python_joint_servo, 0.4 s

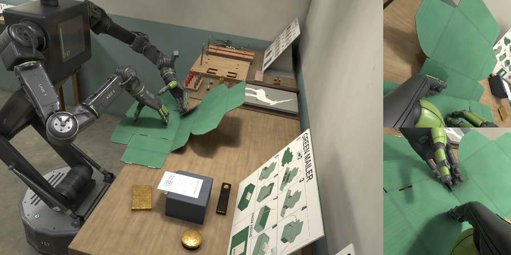R joints 45 27 -59 117 32 -87 43, 431 -35 840, -5 -2 -100, 90 42 -5, 96, tips 16 -12 123, 21 106 124, 4 106 125, -12 107 122, -28 104 102. L joints 40 49 -57 106 73 -29 87, 492 55 896, -4 -97 -23, -90 -6 43, 96, tips 15 12 123, 21 -105 124, 4 -106 125, -12 -106 122, -28 -104 102. Torso joints 381. Base. Camera 777 -1059 1507, -14 83 -54, 97 23 10
right.servo_j([0.786, 0.469, -1.022, 2.045, 0.560, -1.525, 0.751])
right.gripper.move(0.096)
right.move_thumb(0.016, -0.012, 0.123)
right.move_index(0.021, 0.106, 0.124)
right.move_middle(0.004, 0.106, 0.125)
right.move_ring(-0.012, 0.107, 0.122)
right.move_little(-0.028, 0.104, 0.102)
left.servo_j([0.702, 0.850, -0.989, 1.858, 1.275, -0.501, 1.521])
left.gripper.move(0.096)
left.move_thumb(0.015, 0.012, 0.123)
left.move_index(0.021, -0.105, 0.124)
left.move_middle(0.004, -0.106, 0.125)
left.move_ring(-0.012, -0.106, 0.122)
left.move_little(-0.028, -0.104, 0.102)
torso.move(0.381)
base.move(0.000, 0.000, 0.000)

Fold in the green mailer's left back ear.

right.servo_j([0.784, 0.460, -1.027, 2.007, 0.588, -1.530, 0.739])
right.move_thumb(0.015, -0.012, 0.123)
right.move_middle(0.004, 0.111, 0.126)
right.move_ring(-0.013, 0.107, 0.122)
left.servo_j([0.702, 0.850, -0.989, 1.855, 1.276, -0.501, 1.519])
left.move_middle(0.004, -0.107, 0.125)
left.move_ring(-0.013, -0.107, 0.122)
